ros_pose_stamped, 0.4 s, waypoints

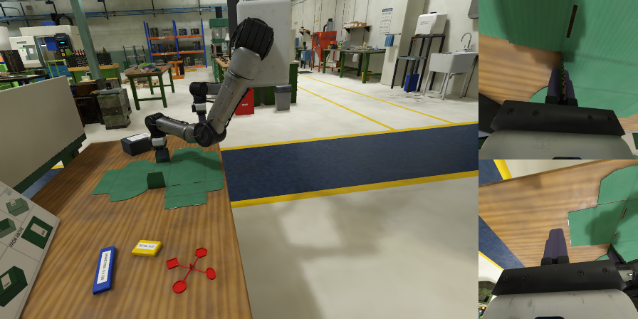R 314 -249 942, 0 0 -100, -18 98 0, 0. L 491 -31 841, 0 0 -100, -17 99 0, 2. Base. Camera 77 1099 1332, 3 -90 -43, -100 -1 -6
right_pose: {position: {x: 0.3138, y: -0.2488, z: 0.9418}, orientation: {x: -0.090, y: 0.996, z: 0.000, w: 0.001}}
right_gripper: {position: 0.0000}
left_pose: {position: {x: 0.4913, y: -0.0313, z: 0.8408}, orientation: {x: 0.086, y: -0.996, z: 0.001, w: 0.001}}
left_gripper: {position: 0.0023}
base: {forward: 0.0000, left: 0.0000, turn_left: 0.000}

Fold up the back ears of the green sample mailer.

right_pose: {position: {x: 0.3139, y: -0.2488, z: 0.9418}, orientation: {x: -0.090, y: 0.996, z: 0.000, w: 0.001}}
left_pose: {position: {x: 0.4852, y: -0.0275, z: 0.8946}, orientation: {x: 0.085, y: -0.996, z: -0.001, w: -0.024}}
left_gripper: {position: 0.0143}
base: {forward: 0.0001, left: 0.0000, turn_left: 0.000}
